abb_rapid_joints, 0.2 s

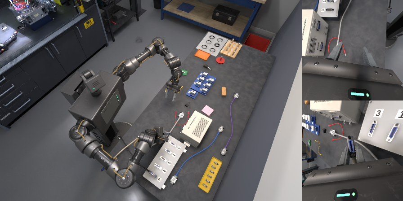R joints 85 20 -81 113 -63 -22 -18, 520 27 128, 33 55 -77, 32 -83 -46, 18. L joints 108 69 -100 116 -59 31 -143, 456 300 179, 4 -62 -78, -93 27 -26, 60. Torso joints 679. Base. Camera 632 -418 1332, -23 47 -85, 92 40 -2
T_ROB_R: MoveAbsJ [85.2,20.3,-81.2,113.4,-63.3,-21.8,-18.3], vmax, fine, tool0;
T_ROB_R: g_MoveTo 18.3;
T_ROB_L: MoveAbsJ [107.5,68.6,-100.1,115.8,-59.3,30.6,-142.7], vmax, fine, tool0;
T_ROB_L: g_MoveTo 60.0;
Set_torso [679.4];
Set_base [0.0,0.0,0.0];

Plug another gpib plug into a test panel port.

T_ROB_R: MoveAbsJ [91.4,19.3,-86.2,115.8,-69.8,-25.4,-6.6], vmax, fine, tool0;
T_ROB_R: g_MoveTo 0.0;
T_ROB_L: MoveAbsJ [109.0,68.5,-100.7,115.6,-59.5,31.4,-142.3], vmax, fine, tool0;
Set_torso [671.8];
